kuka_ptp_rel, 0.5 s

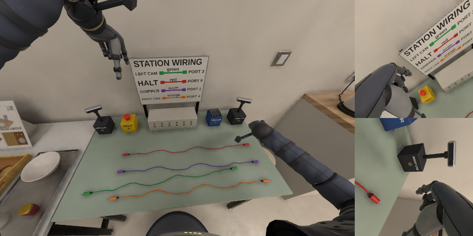R joints 10 57 -20 108 8 -77 21, 499 -501 111, -7 -63 -77, 100 -8 -2, 72, tips 15 -12 123, 15 105 124, 6 43 75, -10 40 66, -21 39 60. L joints 109 37 -72 97 77 -98 57, 555 147 493, 0 0 -100, -100 0 0, 72, tips 15 12 123, 15 -105 124, 6 -44 75, -10 -40 66, -21 -39 60. Torso joints 749. Base. Camera 131 -7 662, 70 -6 -71, -8 -100 0

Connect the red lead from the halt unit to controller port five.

R: PTP_REL {A1 0.96, A2 -4.20, A3 -2.73, A4 0.08, A5 -6.48, A6 -1.10, A7 -0.85}
R: GRIP(71.9)
L: PTP_REL {A1 0.03, A2 -0.04, A3 0.00, A4 -0.05, A5 0.01, A6 -0.02, A7 -0.02}
L: GRIP(71.8)
